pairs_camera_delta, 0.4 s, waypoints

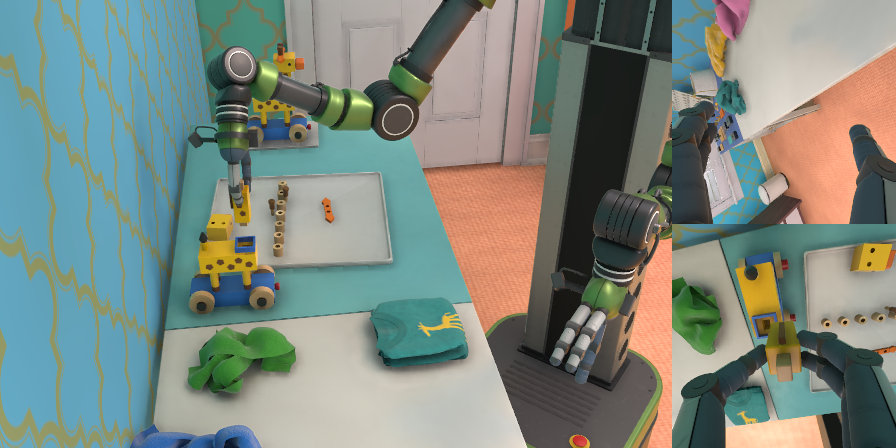R -187 -61 1516, 3 82 57, 1 -57 82, 24, tips 0 -21 144, 12 20 146, -12 20 146. L 359 215 1178, -43 90 -11, 43 31 85, 126, tips 0 75 145, 12 -74 147, -12 -74 147. Base. Camera 1029, -4 -83 -56

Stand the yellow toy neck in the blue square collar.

R: position x=+5 y=+35 z=-12 rotation rx=-0.1 ry=-3.7 rz=-2.6 grip=-15 thumb thumb_x=+0 thumb_y=+19 thumb_z=-8 index index_x=+0 index_y=-17 index_z=-6 middle middle_x=+0 middle_y=-17 middle_z=-6 | L: position x=+0 y=+0 z=+0 | base forward=+0 left=+0 turn_left=+0.0
